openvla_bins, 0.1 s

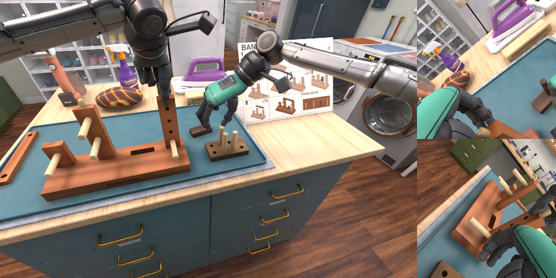R 22 -44 509, -11 66 74, -95 14 -26, 31, tips 15 24 124, 24 70 125, 6 70 125, -10 40 66, -22 40 60. L -108 -104 461, 0 77 64, 27 62 -74, 14, tips 14 -31 124, 23 -60 125, 5 -60 125, -10 -43 56, -22 -42 51. Base. Head -4 33. Camera 418, 1 -76 -65

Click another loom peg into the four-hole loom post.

131 126 132 116 131 125 83 128 128 128 128 128 128 128 128 128 128 128 128 128 128 128 128 128 128 128 128 128 1 128 128 128 128 128 128 128 128 128 128 128 128 128 128 128 128 128 128 128 128
